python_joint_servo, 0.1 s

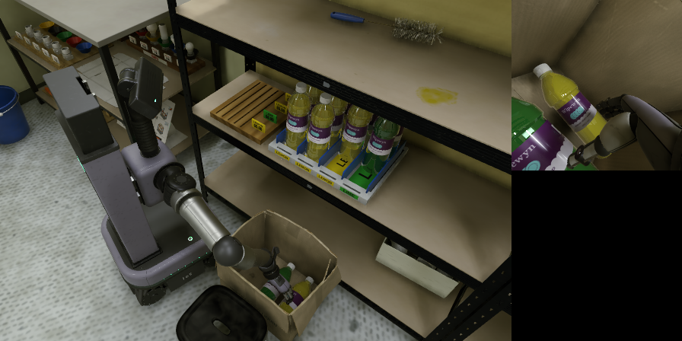R joints 72 90 50 101 26 50 -48, 276 -495 118, -2 4 -100, 25 -97 -4, 81, tips 13 -8 104, 18 87 105, 3 87 106, -11 87 103. Torso joints 196. Base. Camera -167 -947 1521, 39 55 -74, 82 -58 0
arm.servo_j([1.260, 1.567, 0.880, 1.760, 0.450, 0.873, -0.838])
arm.gripper.move(0.081)
arm.move_thumb(0.013, -0.008, 0.104)
arm.move_index(0.018, 0.087, 0.105)
arm.move_middle(0.003, 0.087, 0.106)
arm.move_ring(-0.011, 0.087, 0.103)
torso.move(0.196)
base.move(0.000, 0.000, 0.000)

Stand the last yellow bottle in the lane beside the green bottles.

arm.servo_j([1.187, 1.455, 0.845, 1.695, 0.269, 0.981, -0.600])
arm.move_thumb(0.013, -0.009, 0.104)
arm.move_index(0.017, 0.087, 0.106)
arm.move_middle(0.003, 0.086, 0.105)
